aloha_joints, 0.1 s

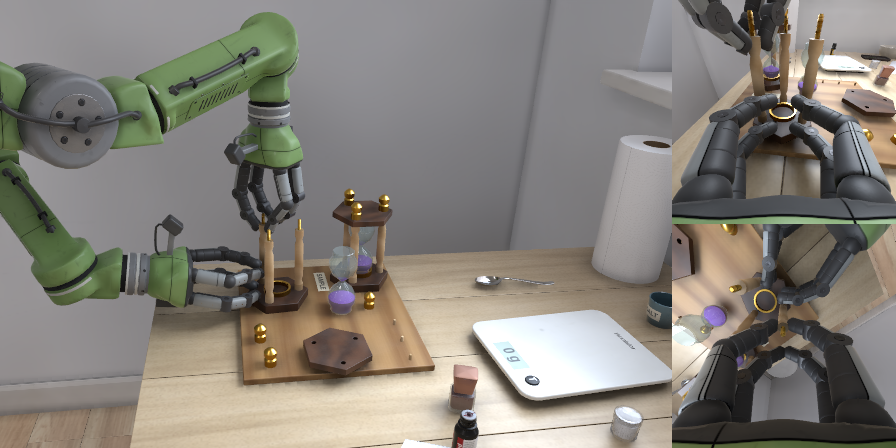R joints -40 16 41 48 132 132 30, 467 132 126, -1 0 -100, -78 62 0, 7, tips 18 -12 147, 18 11 147, -18 6 145, -18 -5 145. L joints -51 -29 15 81 68 66 4, 437 86 49, 98 11 -16, 11 -99 1, 13, tips 18 15 146, 18 -15 146, -18 -15 147, -18 15 146. Torso joints 725. Base. Camera 414 -733 506, 16 90 -41, 99 -16 4
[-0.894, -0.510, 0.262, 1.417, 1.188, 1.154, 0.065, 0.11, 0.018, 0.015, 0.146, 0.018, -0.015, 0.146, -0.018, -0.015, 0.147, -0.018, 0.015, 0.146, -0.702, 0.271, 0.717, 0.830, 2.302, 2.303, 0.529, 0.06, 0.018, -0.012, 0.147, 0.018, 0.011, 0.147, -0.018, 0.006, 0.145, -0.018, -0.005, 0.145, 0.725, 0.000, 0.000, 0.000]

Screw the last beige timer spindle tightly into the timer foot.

[-0.888, -0.508, 0.255, 1.406, 1.201, 1.144, 0.076, 0.11, 0.018, 0.015, 0.146, 0.018, -0.015, 0.147, -0.018, -0.018, 0.148, -0.018, 0.016, 0.147, -0.701, 0.280, 0.704, 0.837, 2.298, 2.303, 0.592, 0.00, 0.018, -0.012, 0.146, 0.018, 0.010, 0.147, -0.018, 0.005, 0.145, -0.018, -0.005, 0.145, 0.725, 0.000, 0.000, 0.000]
